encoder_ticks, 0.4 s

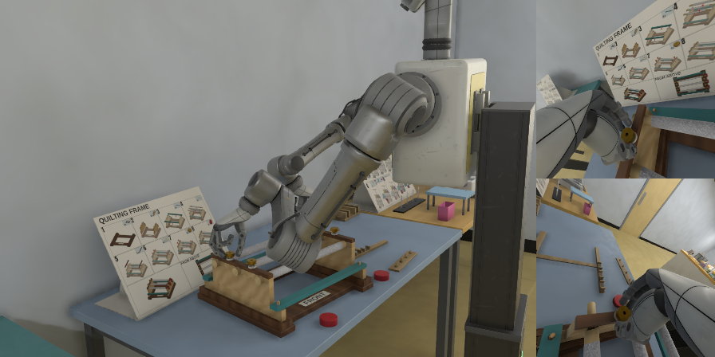R joints 61 49 -86 100 88 -100 -152, 514 -299 182, 0 0 -100, -79 -61 0, 30, tips 15 27 134, 25 74 135, 6 74 135, -11 44 71. L joints 31 13 -51 92 -5 -97 83, 618 66 182, -1 0 -100, -88 -47 1, 31, tips 15 -27 134, 25 -74 135, 7 -74 136, -11 -43 71. Torso joints 930. Base. Camera -211 1291 739, 48 -85 -22, -87 -49 -3
2742,2609,1069,3191,3048,912,315,30,15,27,134,25,74,135,6,74,135,-11,44,71,2401,2194,1463,3100,1995,947,2997,31,15,-27,134,25,-74,135,7,-74,136,-11,-43,71,930,0,0,2048

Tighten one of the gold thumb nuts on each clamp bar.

2742,2609,1069,3191,3049,911,315,23,15,29,134,25,69,135,6,70,135,-11,44,71,2400,2194,1462,3100,1995,947,2997,19,16,-33,134,25,-70,135,7,-67,136,-11,-43,71,930,0,0,2048
